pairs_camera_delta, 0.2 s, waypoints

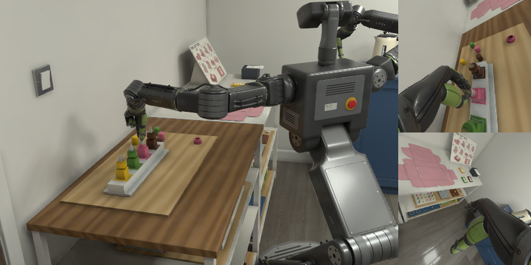R 624 -353 1929, 3 93 37, -34 -33 88, 96, tips 15 -12 123, 21 106 124, 4 106 125, -13 107 122, -28 104 102. L -214 10 1555, 3 93 37, 24 35 -90, 11, tips 14 -32 125, 24 -56 125, 6 -59 126, -10 -42 57, -22 -41 51. Base. Camera 707, -3 -93 -36

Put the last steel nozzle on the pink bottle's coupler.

R: position x=+0 y=+0 z=+0 rotation rx=-0.1 ry=+0.0 rz=+0.0 | L: position x=-1 y=+1 z=+1 rotation rx=-0.1 ry=+0.0 rz=+0.0 grip=-11 thumb thumb_x=+1 thumb_y=-9 thumb_z=-2 index index_x=+0 index_y=+3 index_z=-1 middle middle_x=+0 middle_y=+8 middle_z=-4 ring ring_x=+0 ring_y=+0 ring_z=+0 little little_x=+0 little_y=-1 little_z=-1 | base forward=+0 left=+0 turn_left=+0.0
